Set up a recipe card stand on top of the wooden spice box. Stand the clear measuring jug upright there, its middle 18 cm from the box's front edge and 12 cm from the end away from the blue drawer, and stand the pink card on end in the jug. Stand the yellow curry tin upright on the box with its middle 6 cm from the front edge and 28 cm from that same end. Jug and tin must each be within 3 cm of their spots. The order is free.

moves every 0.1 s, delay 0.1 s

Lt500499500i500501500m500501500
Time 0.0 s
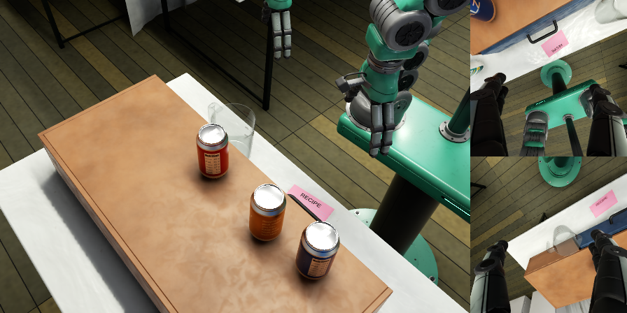C551 R524655470500600500522500402126t500425646i512574647m488574647e583580492 L565655398500600500478500598126t500575645i512426647m488426647e628584406

R499500499499499500500t500506500i500494500m500494500 L500505500500501500500t500494500i500506500m500506500
R497502498497498499500t500512500i500489500m500489500 L501512499500503500500t500488500i500512500m500512500
R495505496493496498500t500511500i500489500m500489500 L502524498500506500500t500489500i500511500m500511500
R492508494489494497500t500509499i500490499m500490499 L502536497500510500500t500491500i500511500m500511500
R489510493486492496500t500507500i500489500m500489500 L503545497500513500500t500493500i500511500m500511500
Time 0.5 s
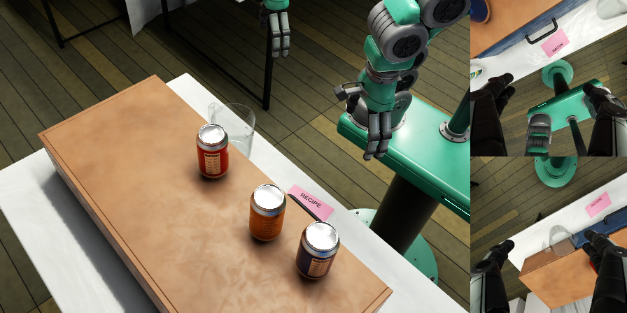C551 R522657469503599491527490404105t500438646i512561647m488561647e578582498 L566665397500600500486500599105t500562646i512440647m488440647e628586405

R488511492484491495500t500506500i500489500m500489500 L503550496500514500500t500494500i500511500m500511500
R488512491484491495500t500506500i500488500m500488500 L504551495500514501500t500494500i500511500m500511500
R488513491485491495500t500506500i500489500m500489500 L504550495500514501500t500494500i500511500m500511500
R487512491485491496500t500507500i500489500m500489500 L504551496500514500500t500493500i500511500m500511500
R487511491484491496500t500508500i500488500m500488500 L504552496499514500500t500492500i500511500m500511500e490519489
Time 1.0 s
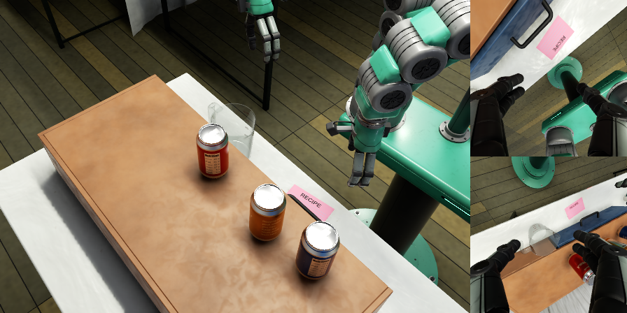C551 R516663463516592464540461417079t500448646i512544647m488544647e563592512 L568692395501600500512499599078t500552646i512457647m488457647e624595402

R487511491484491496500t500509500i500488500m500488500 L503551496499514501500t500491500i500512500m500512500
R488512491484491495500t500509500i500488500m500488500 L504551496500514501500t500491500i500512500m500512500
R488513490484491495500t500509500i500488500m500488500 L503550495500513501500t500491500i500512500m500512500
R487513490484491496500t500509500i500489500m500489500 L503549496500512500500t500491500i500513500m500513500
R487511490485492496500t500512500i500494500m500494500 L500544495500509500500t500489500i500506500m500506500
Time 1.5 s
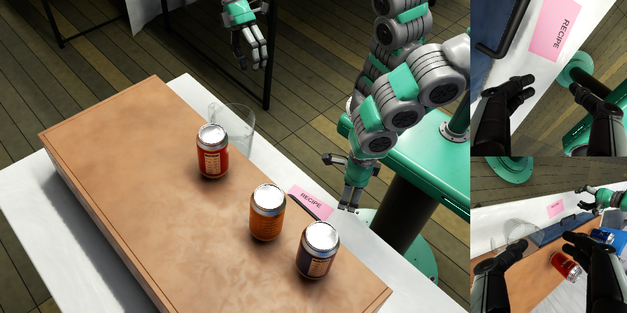C551 R510669458531576443548436441048t500461646i512526647m488526647e546608521 L569719393501600500536500593047t500539646i512474647m488474647e616607396

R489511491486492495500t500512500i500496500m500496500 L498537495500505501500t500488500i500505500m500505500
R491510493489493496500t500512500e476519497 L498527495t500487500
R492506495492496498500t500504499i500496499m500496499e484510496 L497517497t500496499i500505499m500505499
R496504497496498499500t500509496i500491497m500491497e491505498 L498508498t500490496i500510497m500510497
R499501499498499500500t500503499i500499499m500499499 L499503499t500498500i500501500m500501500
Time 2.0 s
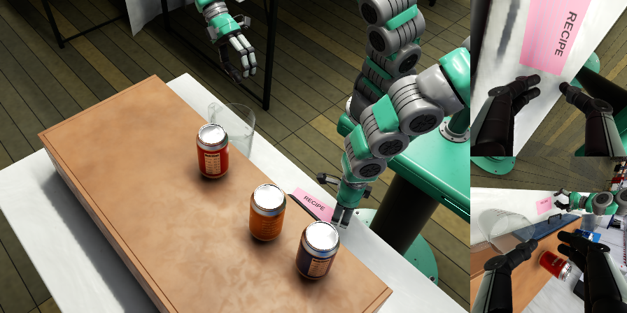C551 R505673454541563434549424458027t500475645i512519646m488519646e535617520 L568732391500600500540500591025t500524645i512482646m488482646e609614394

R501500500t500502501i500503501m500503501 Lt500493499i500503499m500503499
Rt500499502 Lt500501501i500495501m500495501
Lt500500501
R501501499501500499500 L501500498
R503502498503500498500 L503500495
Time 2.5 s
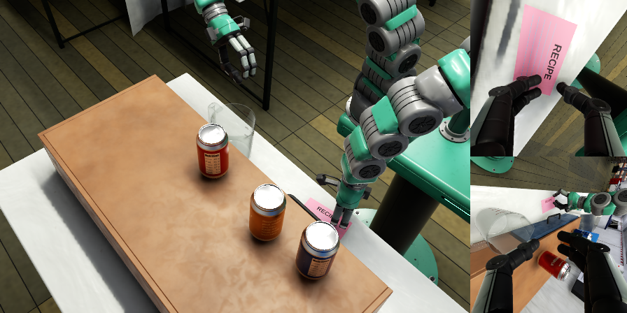C551 R506673454542562434549423458028t500477646i512522647m488522647e535617520 L568733390500600500540500591024t500522645i512480646m488480646e609614393

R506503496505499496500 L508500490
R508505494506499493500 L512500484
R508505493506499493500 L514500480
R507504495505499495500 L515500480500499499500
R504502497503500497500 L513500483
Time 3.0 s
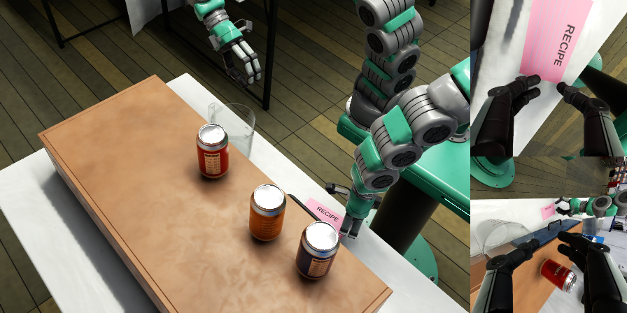C551 R510675451549564441542423451028t500477646i512522647m488522647e532616515 L575733381500600500540500592025t500522646i512479646m488479646e614613387

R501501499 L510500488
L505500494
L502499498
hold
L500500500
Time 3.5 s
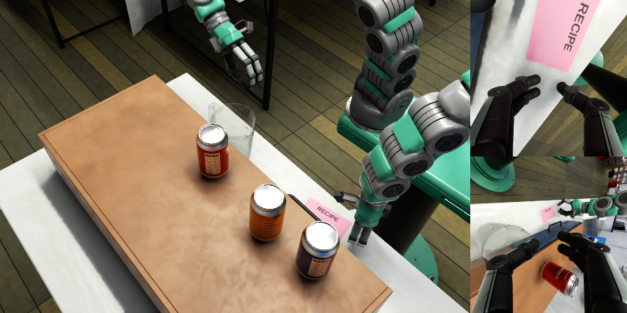C551 R510675451549564441541423451028t500477646i512522647m488522647e532616514 L577732379500600500540500592025t500522646i512479646m488479646e616613385

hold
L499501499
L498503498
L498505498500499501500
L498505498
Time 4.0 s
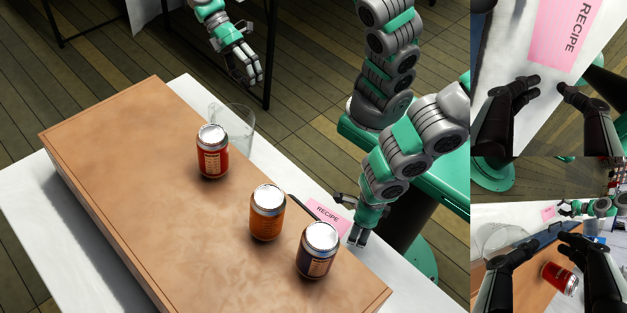C551 R510675451549564441541423451028t500477646i512522647m488522647e532616514 L576734378500600500539500592025t500522646i512479646m488479646e615614384

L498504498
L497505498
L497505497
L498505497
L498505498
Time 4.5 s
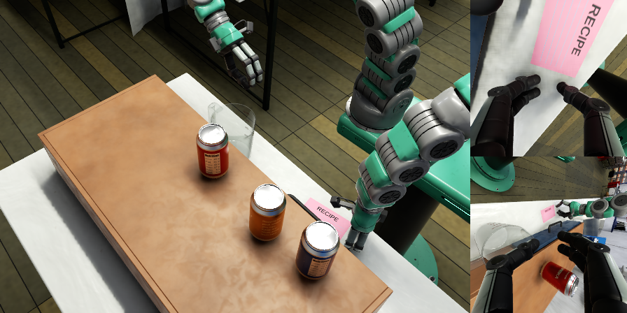C551 R510675451549564441541423451028t500477646i512522647m488522647e532616514 L575736377499600500539500592025t500522646i512479646m488479646e613616383

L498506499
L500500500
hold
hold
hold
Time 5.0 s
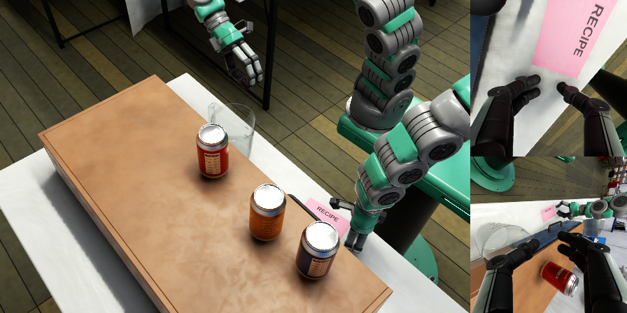C551 R510675451549564441541423451028t500477646i512522647m488522647e532616514 L574736377500600500539500592025t500522646i512479646m488479646e613616383

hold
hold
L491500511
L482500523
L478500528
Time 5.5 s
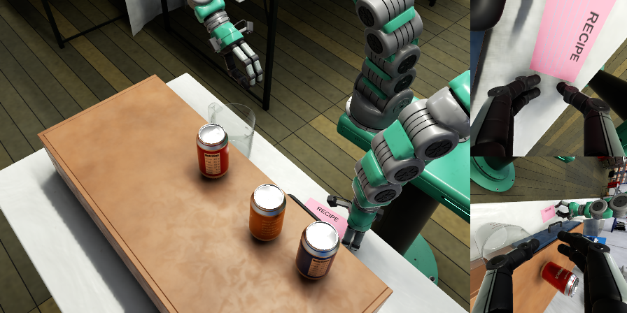C551 R510675451549564441541423451028t500477646i512522647m488522647e532616514 L570736383500600500539500592024t500521646i512479646m488479646e610616387

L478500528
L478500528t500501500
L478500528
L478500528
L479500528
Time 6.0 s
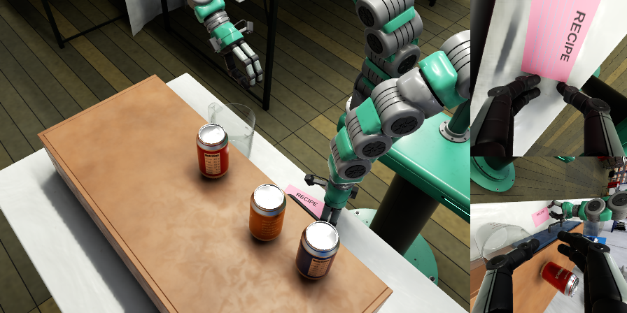C551 R510675451549564441541423451028t500477646i512522647m488522647e532616514 L559736398500600500539500592025t500521645i512479646m488479646e601618399

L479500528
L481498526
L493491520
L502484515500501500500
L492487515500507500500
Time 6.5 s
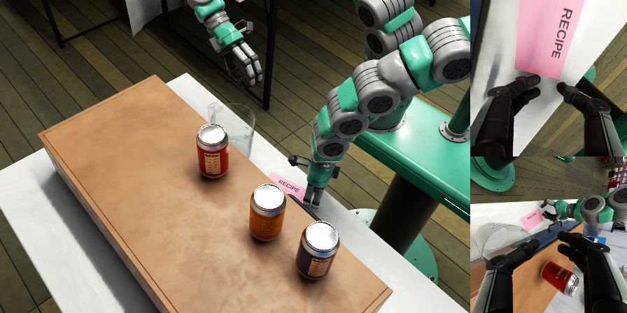C551 R510675451549564441541423451028t500477646i512522647m488522647e532616514 L554733408500600500539500592025t500522645i512479646m488479646e598618409

L474495519500514500500t500503500i500497500m500497500
L460500518500518500500t500509500i500491500m500491500
L456500515500518500500t500514500i500486500m500486500
L470501508501511501500t500517500i500483500m500483500
Lt500518500i500482500m500482500
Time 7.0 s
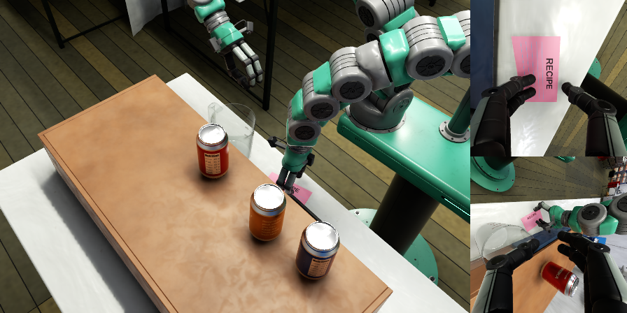C551 R510675451549564441541423451028t500477646i512522647m488522647e532616514 L537731416500600500562500579051t500535646i512467647m488467647e587623413

Lt500516500i500483500m500483500
L500500500
Li500494500m500494500
Li500499500m500499500
L499502499500498500500t500506500i500494500m500494500
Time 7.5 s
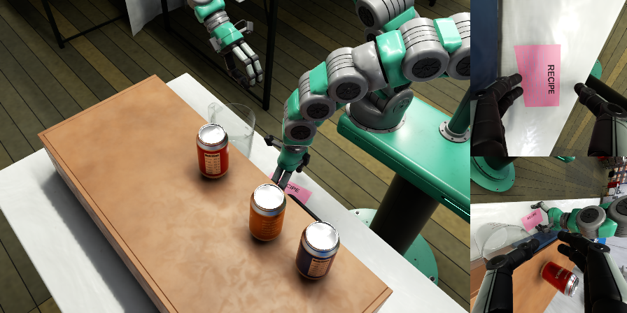C551 R510675451549564441541423451028t500477646i512522647m488522647e532616514 L537731416499600500562500578083t500550646i512451647m488451647e587623413

L498504498500497500500t500509500i500491500m500491500
L498505497500496500500
L498505497500496500500i500496500m500496500
L498504497500496499500
L498504498500496499500
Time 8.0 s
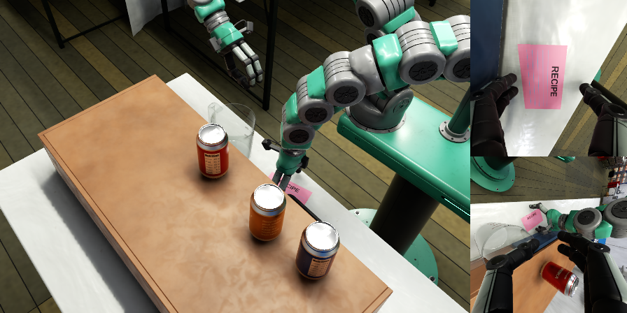C551 R510675451549564441541423451028t500477646i512522647m488522647e532616514 L536734415500600500557500582099t500559646i512442647m488442647e585624412

L499505499
L500506500
L500506500
L500506500
L500505500
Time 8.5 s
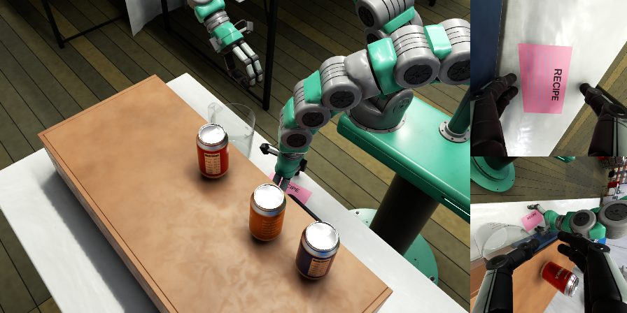C551 R510675451549564441541423451028t500477646i512522647m488522647e532616514 L535736415500600500555500584100t500559646i512442647m488442647e584626413

L500500500
hold
hold
hold
hold
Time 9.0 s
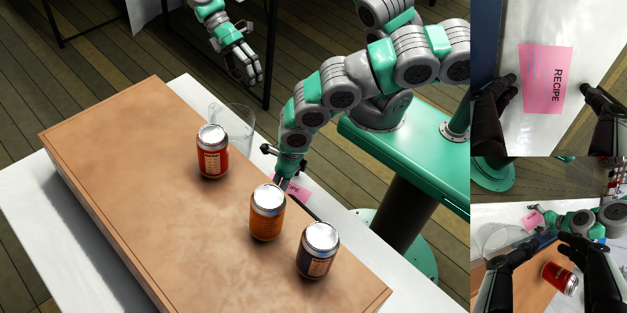C551 R510675451549564441541423451028t500477646i512522647m488522647e532616514 L535736415500600500555500584100t500559646i512442647m488442647e584626413

hold
L500500500500500500500t500495500i500503500m500503500
Lt500489500i500509500m500509500
Lt500488500i500512500m500512500
Li500512500m500512500
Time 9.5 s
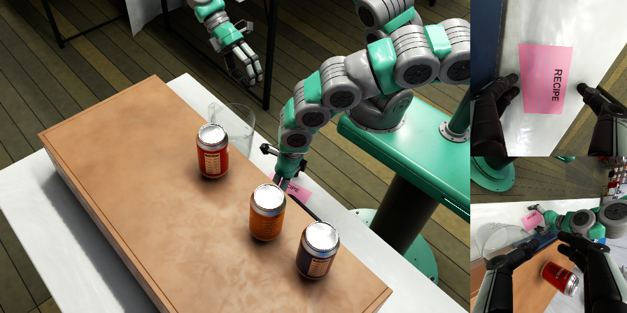C551 R510675451549564441541423451028t500477646i512522647m488522647e532616514 L535736415500600500555500584084t500550646i512449647m488449647e584626413

Lt500495500i500512500m500512500
Lt500497500i500512500m500512500
Lt500495500i500512500m500512500
Lt500493500i500512500m500512500
Lt500492500i500512500m500512500
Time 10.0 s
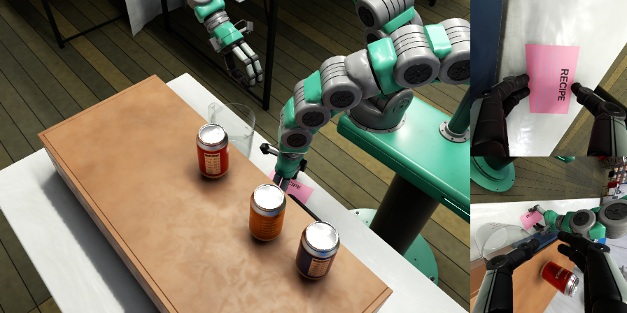C551 R510675451549564441541423451028t500477646i512522647m488522647e532616514 L535736415500600500555500584060t500543646i512465647m488466647e584626413

Lt500489500i500505500m500505500
L501501500t500488500i500505500m500499500
Lt500497499i500502499m500502499
Lt500495499i500506499m500506499
Li500506499
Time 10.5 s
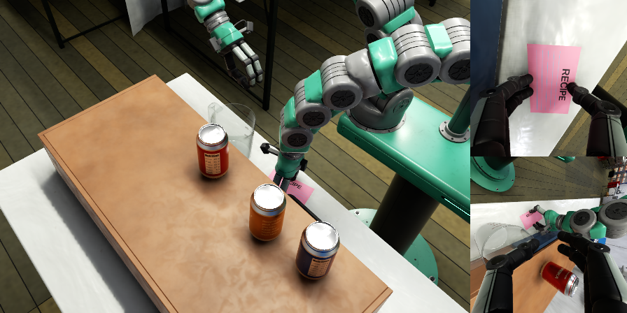C551 R510675451549564441541423451028t500477646i512522647m488522647e532616514 L535736415500600500555500584053t500539646i512468647m488468647e584626413

hold
hold
L500498500
L500494500
L501486501
